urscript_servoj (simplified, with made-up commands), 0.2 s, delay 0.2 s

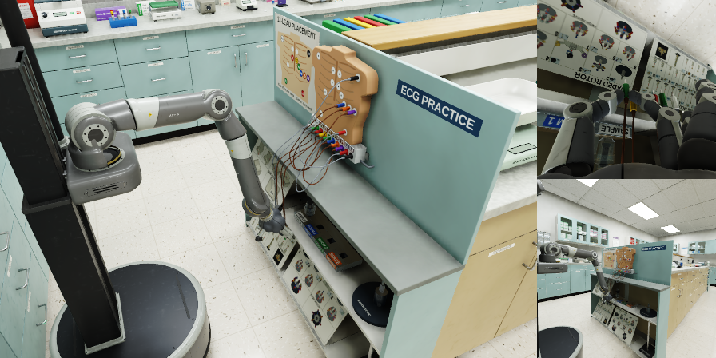R joints -10 88 -18 87 -29 -39 -50, 672 -8 440, 49 16 -86, -39 92 -5, 5, tips 0 -16 175, 30 114 165, 0 13 177, -30 115 165. Torso joints 685. Base. Camera 135 -1157 1580, 32 77 -56, 92 -39 -2
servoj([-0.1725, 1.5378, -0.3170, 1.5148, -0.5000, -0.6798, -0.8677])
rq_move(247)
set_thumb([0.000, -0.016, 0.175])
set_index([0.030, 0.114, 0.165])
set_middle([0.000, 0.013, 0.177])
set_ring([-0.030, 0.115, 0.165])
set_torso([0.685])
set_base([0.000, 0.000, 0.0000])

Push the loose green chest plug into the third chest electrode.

servoj([-0.1722, 1.5303, -0.3195, 1.5349, -0.4896, -0.6941, -0.8748])
rq_move(255)
set_thumb([0.000, 0.010, 0.162])
set_index([0.030, 0.101, 0.174])
set_middle([0.000, -0.028, 0.153])
set_ring([-0.030, 0.101, 0.173])
